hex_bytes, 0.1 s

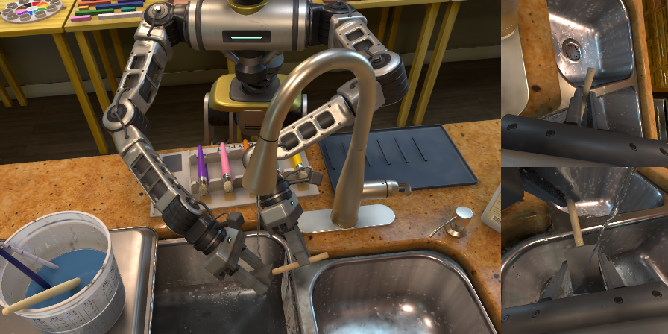R -6 752 430, 73 59 -35, -16 -34 -93, 45. L 76 692 440, 39 67 -63, -28 -57 -78, 10. Base. Camera 1626, -3 71 71, 100 4 0

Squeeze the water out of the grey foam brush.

8068027FE8037F67FB7BB800800800800800800FFF800800800
